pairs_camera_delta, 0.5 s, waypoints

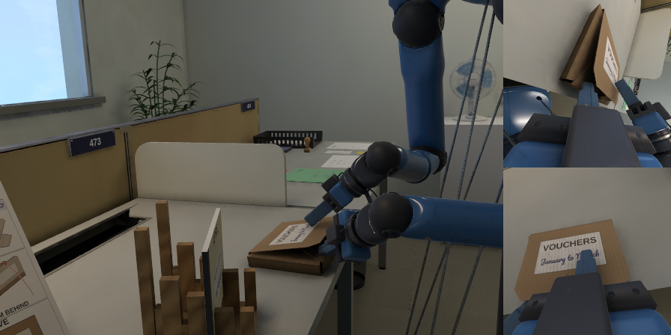R 144 123 1138, -65 64 42, 39 -20 90, 0. L 159 175 1008, -36 42 83, 0 -89 45, 0. Base. Camera 1176, -4 -98 -20

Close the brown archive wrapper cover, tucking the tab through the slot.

R: position x=+0 y=+2 z=+0 | L: position x=+6 y=+2 z=+2 rotation rx=-9.6 ry=+11.8 rz=+21.3 | base forward=+0 left=+0 turn_left=+0.0
